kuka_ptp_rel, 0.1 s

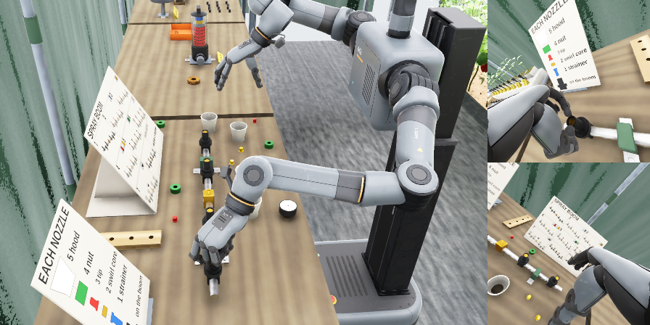R joints 89 51 -56 106 -113 94 -109, 505 3 1120, 0 0 -100, 100 0 0, 96, tips 17 -13 122, 29 106 123, 6 107 125, -18 107 121. L joints 20 70 -17 94 42 -72 57, 605 527 947, -1 0 -100, -79 -62 0, 8, tips 17 -27 108, 25 -60 108, 6 -43 66, -13 -41 59. Torso joints 641. Base. Camera 623 1250 1716, -9 -81 -57, -100 9 2

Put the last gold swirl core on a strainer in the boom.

R: PTP_REL {A1 -0.05, A2 0.12, A3 0.03, A4 0.20, A5 0.01, A6 0.00, A7 0.08}
L: PTP_REL {A1 0.11, A2 0.72, A3 -0.01, A4 0.50, A5 0.61, A6 -0.26, A7 0.23}
L: GRIP(13.5)
L: SET_thumb({thumb_x -0.8, thumb_y -1.0, thumb_z -0.3})
L: SET_index({index_x 0.1, index_y -1.8, index_z 0.1})
L: SET_middle({middle_x 0.0, middle_y 0.0, middle_z 2.6})
L: SET_ring({ring_x 0.0, ring_y 0.5, ring_z 2.1})
